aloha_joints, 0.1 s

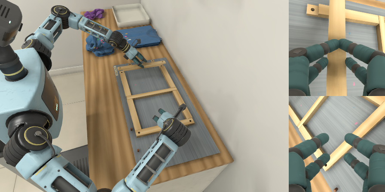R joints 45 50 -30 97 -86 80 -96, 534 -179 161, 21 67 -71, 64 -64 -42, 23, tips 19 -19 131, 19 19 131, -19 19 131, -19 -20 131. L joints 113 66 -129 105 -107 30 -39, 595 282 110, 65 -24 -72, -8 -96 25, 0, tips 19 8 126, 19 -3 124, -19 -21 131, -19 21 130. Torso joints 623. Base. Camera 300 -558 798, 23 63 -75, 94 -33 1
[1.979, 1.157, -2.248, 1.841, -1.861, 0.520, -0.683, 0.00, 0.019, 0.008, 0.126, 0.019, -0.003, 0.124, -0.019, -0.021, 0.131, -0.019, 0.021, 0.130, 0.778, 0.864, -0.532, 1.691, -1.500, 1.389, -1.674, 0.20, 0.019, -0.019, 0.131, 0.019, 0.019, 0.131, -0.019, 0.019, 0.131, -0.019, -0.020, 0.131, 0.623, 0.000, 0.000, 0.000]

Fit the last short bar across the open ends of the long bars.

[1.886, 1.140, -2.185, 1.783, -2.050, 0.608, -0.675, 0.06, 0.019, 0.016, 0.129, 0.019, -0.014, 0.128, -0.019, -0.013, 0.128, -0.019, 0.014, 0.128, 0.730, 0.972, -0.521, 1.847, -1.615, 1.320, -1.683, 0.21, 0.019, -0.020, 0.131, 0.019, 0.020, 0.131, -0.019, 0.019, 0.131, -0.019, -0.020, 0.131, 0.622, 0.000, 0.000, 0.000]
